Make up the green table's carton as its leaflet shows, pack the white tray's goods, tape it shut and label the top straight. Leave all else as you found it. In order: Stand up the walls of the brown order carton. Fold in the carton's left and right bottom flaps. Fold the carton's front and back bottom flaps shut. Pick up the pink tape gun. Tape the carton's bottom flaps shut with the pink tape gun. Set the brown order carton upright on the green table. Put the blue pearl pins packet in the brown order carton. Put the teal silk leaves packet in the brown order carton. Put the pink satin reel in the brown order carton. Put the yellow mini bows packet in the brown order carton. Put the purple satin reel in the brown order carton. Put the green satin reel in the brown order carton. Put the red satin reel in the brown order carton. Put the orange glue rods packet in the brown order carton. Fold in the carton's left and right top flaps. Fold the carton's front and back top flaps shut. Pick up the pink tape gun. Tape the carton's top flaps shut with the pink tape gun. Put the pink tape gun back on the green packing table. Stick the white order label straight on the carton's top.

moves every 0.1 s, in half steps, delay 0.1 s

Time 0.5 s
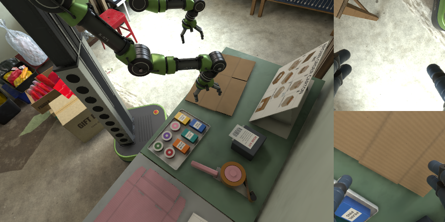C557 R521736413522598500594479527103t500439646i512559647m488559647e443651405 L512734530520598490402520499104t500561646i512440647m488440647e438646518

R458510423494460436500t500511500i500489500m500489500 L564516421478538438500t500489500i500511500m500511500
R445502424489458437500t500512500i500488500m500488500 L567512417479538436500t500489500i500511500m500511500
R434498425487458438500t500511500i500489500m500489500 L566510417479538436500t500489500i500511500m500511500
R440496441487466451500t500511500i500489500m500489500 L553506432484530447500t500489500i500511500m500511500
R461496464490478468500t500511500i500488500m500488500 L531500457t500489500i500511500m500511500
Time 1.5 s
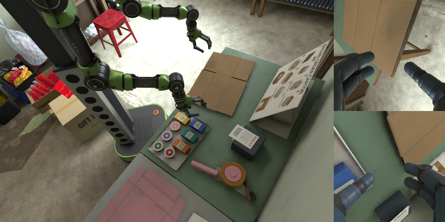C557 R509737396564577507560444557034t500474646i512525647m488525647e402656400 L528736511556574463426565518034t500526646i512475647m488475647e431650515

Rt500504500i500496500m500496500 Lt500483494i500514496m500514496
R496498499t500509497i500493498m500493498 L496496499t500494499i500505499m500505499
R496498499t500519493i500485496m500485496 L496496499t500486496i500511497m500511497
R496498499t500504499i500497499m500497499 Lt500504502i500498501m500498501
Rt500493503i500504502m500504502 Lt500507503i500496502m500496502
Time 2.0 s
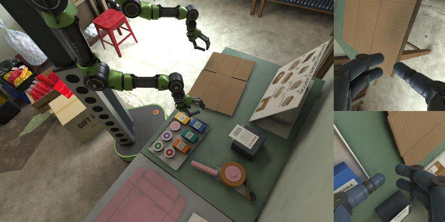C557 R509736396564577507560444557005t500490641i512513644m488513644e402656400 L527736511556574463426565518009t500512642i512486644m488486644e430650515

Lt500509503
hold
hold
B501501499
B504507494
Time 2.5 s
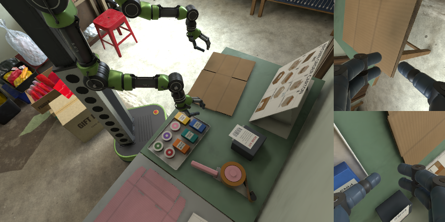C557 R508736396564577507560444557024t500479645i512520647m488520647e401656400 L527736511556574463426565518023t500521645i512481647m488481647e430650515

B510516485
B517527475
B524537466
L502504509 B529545459
B533549454
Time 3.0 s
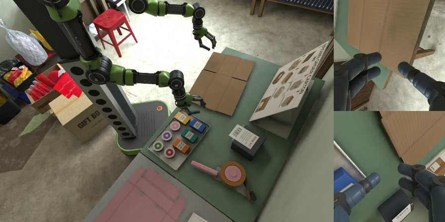C557 R510736400564576501566444550024t500479645i512520647m488520647e404656415 L541736512552574457428565526023t500521645i512481647m488481647e445650527

B535552451
B536552451
B534550453
B531545456
B526539462
